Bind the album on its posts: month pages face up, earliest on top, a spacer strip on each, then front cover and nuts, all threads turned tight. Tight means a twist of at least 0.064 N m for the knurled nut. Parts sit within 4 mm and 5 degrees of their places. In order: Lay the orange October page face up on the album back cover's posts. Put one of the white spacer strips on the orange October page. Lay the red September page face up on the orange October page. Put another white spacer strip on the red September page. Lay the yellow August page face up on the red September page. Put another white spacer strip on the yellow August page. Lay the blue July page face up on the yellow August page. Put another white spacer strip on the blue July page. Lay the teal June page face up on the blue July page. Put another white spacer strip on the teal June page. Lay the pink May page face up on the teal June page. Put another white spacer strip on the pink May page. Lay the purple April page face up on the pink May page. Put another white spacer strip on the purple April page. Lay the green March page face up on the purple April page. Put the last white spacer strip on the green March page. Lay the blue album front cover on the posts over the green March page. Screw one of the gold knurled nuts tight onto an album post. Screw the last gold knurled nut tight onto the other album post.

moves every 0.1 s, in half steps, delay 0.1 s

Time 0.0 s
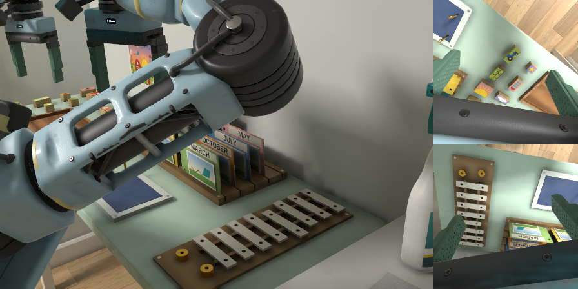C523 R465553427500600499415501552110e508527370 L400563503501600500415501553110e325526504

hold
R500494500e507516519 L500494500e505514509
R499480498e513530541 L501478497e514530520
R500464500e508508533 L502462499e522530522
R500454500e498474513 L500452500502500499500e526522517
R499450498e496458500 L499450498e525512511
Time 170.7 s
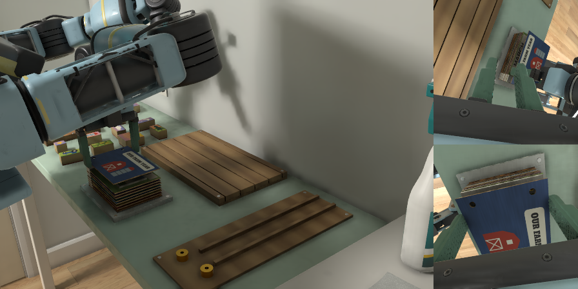C523 R438606485500600500581500558103e488536428 L470573514507577436438453437023e393552553

hold
R500502500
R501504502
R499510503
R498518501
R500520500499500498500
R502514499
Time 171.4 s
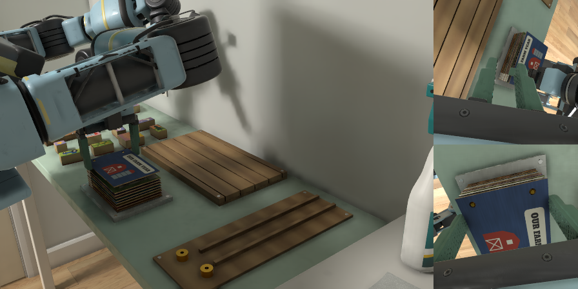C523 R438609486500600500581500559103e488538428 L471572514507577436438453437023e393552553

R500508500
hold
hold
R500502500501500502510
hold
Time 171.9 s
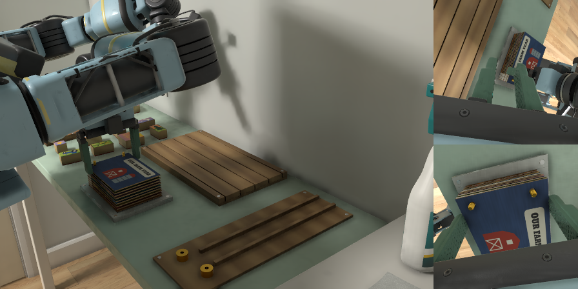C523 R438611486501600499581500559103e487539429 L471572514507577436438453437023e393552553

hold
hold
R500496500
R500484500
R500472500
R500466500
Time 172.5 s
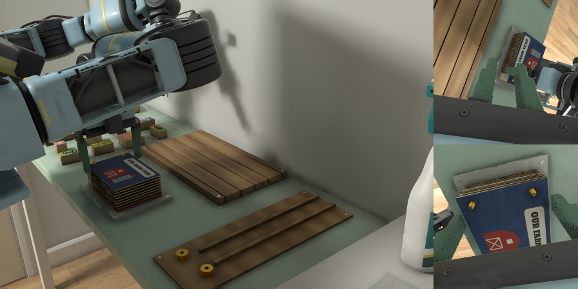C523 R438609486500600500581500559110e488538428 L471572514507577436438453437023e393552553

R500468500
R500482500
R500494500
hold
hold
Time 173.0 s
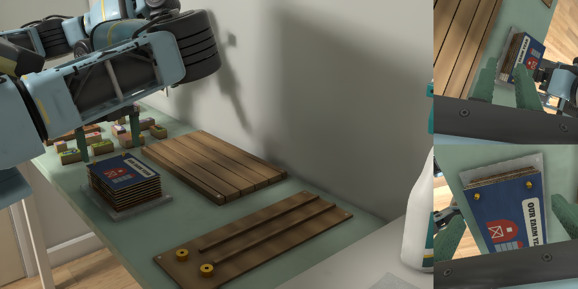C523 R438603486500600500581500559110e488535427 L471572514507577436438453437023e393552553

R505500492500486500494
R510500482500468500500
R520502467500460500494
R528502453500458500500
R537502433500456500494
